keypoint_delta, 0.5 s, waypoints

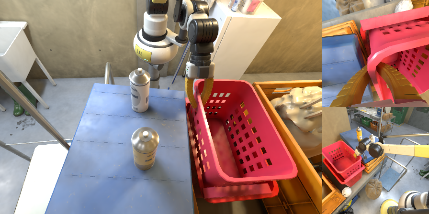R 188 478 357, 13 88 -46, 99 -10 8, 2. Camera 836, 8 81 58, 99 -10 0

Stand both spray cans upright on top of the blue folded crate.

R513500481506499501497500501
